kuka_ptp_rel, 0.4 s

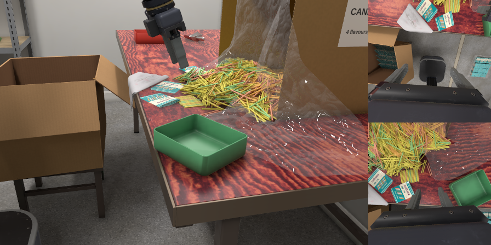R joints -12 59 -8 65 -22 40 13, 683 -122 148, 35 3 -93, 13 -99 2, 44. L joints -23 31 0 84 -19 74 30, 482 87 313, 0 0 -100, 0 -100 0, 110. Torso joints 516. Camera 510 -852 327, 23 88 -41, 97 -24 3

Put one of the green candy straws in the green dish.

R: PTP_REL {A1 -2.08, A2 11.08, A3 -1.74, A4 -7.98, A5 -1.57, A6 -8.17, A7 3.32}
